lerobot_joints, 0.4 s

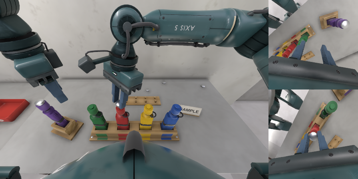R joints 107 14 -87 107 -63 82 139, 306 49 249, -17 17 -97, 71 70 0, 26. L joints 101 59 -68 129 116 -110 -152, 306 221 291, -1 0 -100, 74 68 -1, 48. Torso joints 349. Base. Head 0 45. Camera 111 0 499, 71 0 -71, 0 -100 0
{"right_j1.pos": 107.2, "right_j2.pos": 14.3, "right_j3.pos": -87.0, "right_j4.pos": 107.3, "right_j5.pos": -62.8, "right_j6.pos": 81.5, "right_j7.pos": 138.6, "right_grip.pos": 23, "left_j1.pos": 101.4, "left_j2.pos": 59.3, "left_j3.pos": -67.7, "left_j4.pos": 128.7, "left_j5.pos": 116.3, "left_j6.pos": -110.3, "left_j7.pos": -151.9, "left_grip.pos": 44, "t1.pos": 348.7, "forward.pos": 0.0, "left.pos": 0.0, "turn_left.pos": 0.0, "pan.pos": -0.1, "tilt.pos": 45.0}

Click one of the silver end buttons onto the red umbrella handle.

{"right_j1.pos": 106.7, "right_j2.pos": 14.3, "right_j3.pos": -87.5, "right_j4.pos": 107.5, "right_j5.pos": -63.4, "right_j6.pos": 81.0, "right_j7.pos": 138.6, "right_grip.pos": 0, "left_j1.pos": 101.4, "left_j2.pos": 59.3, "left_j3.pos": -67.7, "left_j4.pos": 128.7, "left_j5.pos": 116.3, "left_j6.pos": -110.3, "left_j7.pos": -151.9, "left_grip.pos": 44, "t1.pos": 348.7, "forward.pos": 0.0, "left.pos": 0.0, "turn_left.pos": 0.0, "pan.pos": -0.1, "tilt.pos": 45.0}
